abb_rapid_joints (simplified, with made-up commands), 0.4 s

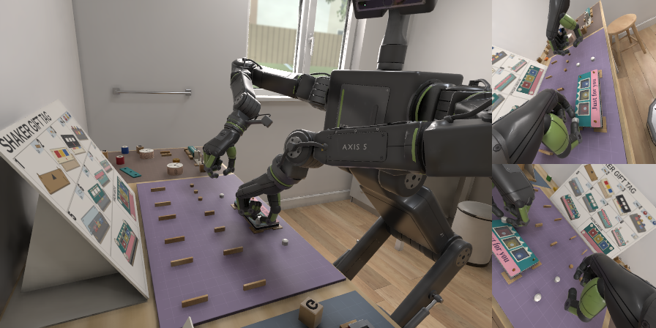R joints 109 53 -120 130 -129 54 -108, 430 -155 55, 1 0 -100, 94 34 1, 9, tips 17 30 106, 18 64 107, 6 44 74, -10 40 66, -22 39 59. L joints 92 45 -106 119 71 -41 21, 415 62 23, 1 1 -100, -48 87 0, 1, tips 17 -34 106, 18 -58 108, 7 -44 68, -10 -40 61, -21 -39 55. Torso joints 332. Base. Camera 683 568 345, -40 -86 -31, -91 40 5
T_ROB_R: MoveAbsJ [108.6,53.5,-120.5,129.7,-128.9,53.8,-108.0], v10, fine, tool0;
T_ROB_R: g_MoveTo 8.6;
T_ROB_R: Set_thumb [17.4,30.1,105.9];
T_ROB_R: Set_index [18.2,63.9,107.5];
T_ROB_R: Set_middle [6.5,43.7,73.9];
T_ROB_R: Set_ring [-9.9,39.9,65.9];
T_ROB_R: Set_little [-21.6,39.4,59.2];
T_ROB_L: MoveAbsJ [91.6,44.6,-106.2,118.5,70.6,-41.0,20.5], v10, fine, tool0;
T_ROB_L: g_MoveTo 1.2;
T_ROB_L: Set_thumb [17.5,-34.4,105.7];
T_ROB_L: Set_index [18.3,-57.6,108.1];
T_ROB_L: Set_middle [6.5,-43.5,68.1];
T_ROB_L: Set_ring [-9.7,-39.7,60.6];
T_ROB_L: Set_little [-20.9,-39.1,54.7];
Set_torso [332.4];
Set_base [0.0,0.0,0.0];

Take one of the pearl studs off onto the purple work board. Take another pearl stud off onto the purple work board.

T_ROB_R: g_MoveTo 8.8;
T_ROB_R: Set_thumb [17.4,29.9,105.9];
T_ROB_R: Set_index [18.2,63.2,107.4];
T_ROB_R: Set_middle [6.5,43.7,73.5];
T_ROB_R: Set_ring [-10.0,40.6,65.1];
T_ROB_R: Set_little [-21.4,39.2,59.3];
T_ROB_L: MoveAbsJ [92.9,45.1,-105.5,119.1,72.6,-41.9,19.8], v30, fine, tool0;
T_ROB_L: g_MoveTo 0.0;
T_ROB_L: Set_thumb [17.8,-38.1,104.0];
T_ROB_L: Set_index [19.5,-51.0,104.6];
T_ROB_L: Set_middle [6.5,-44.0,64.2];
T_ROB_L: Set_ring [-9.7,-41.1,57.1];
T_ROB_L: Set_little [-21.0,-40.2,52.5];
Set_base [0.0,-0.1,0.0];
